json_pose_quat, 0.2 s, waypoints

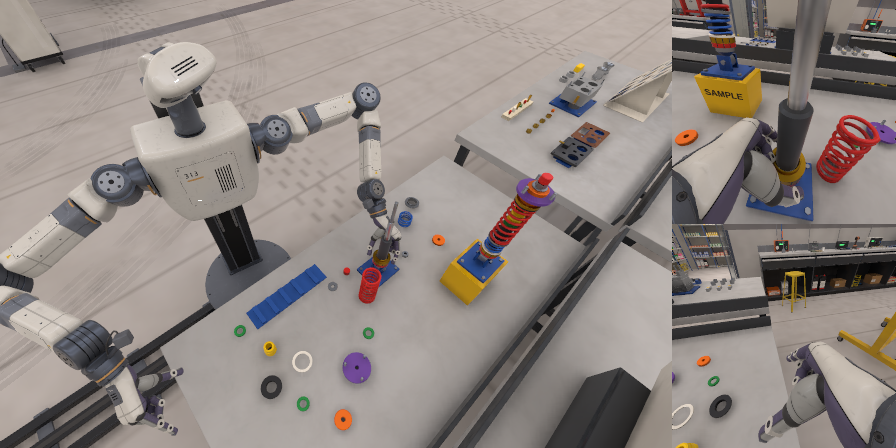R 594 -272 196, 20 57 -80, 94 -34 0, 72, tips 15 -12 123, 15 106 124, 6 43 74, -10 40 66, -21 39 60. L 477 395 94, 38 -52 -77, -81 -59 0, 46, tips 15 -5 125, 15 -88 125, 6 -44 74, -10 -40 66, -21 -39 59. Base. Camera 852 -33 987, -51 32 -80, 51 86 3
{"right": {"position": [0.594, -0.272, 0.196], "rotation": [0.183, -0.775, -0.545, -0.260], "gripper": 0.072, "thumb": [0.015, -0.012, 0.123], "index": [0.015, 0.106, 0.124], "middle": [0.006, 0.043, 0.074], "ring": [-0.010, 0.040, 0.066], "little": [-0.021, 0.039, 0.060]}, "left": {"position": [0.477, 0.395, 0.094], "rotation": [0.154, 0.839, -0.426, 0.303], "gripper": 0.046, "thumb": [0.015, -0.005, 0.125], "index": [0.015, -0.088, 0.125], "middle": [0.006, -0.044, 0.074], "ring": [-0.010, -0.040, 0.066], "little": [-0.021, -0.039, 0.059]}, "base": [0.000, 0.000, 0.000]}

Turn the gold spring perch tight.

{"right": {"rotation": [0.176, -0.775, -0.548, -0.261], "gripper": 0.071, "index": [0.016, 0.106, 0.124], "middle": [0.006, 0.044, 0.074]}, "left": {"position": [0.477, 0.394, 0.095], "rotation": [0.073, 0.917, -0.205, 0.335], "gripper": 0.039, "thumb": [0.015, -0.009, 0.125], "index": [0.015, -0.083, 0.125]}}
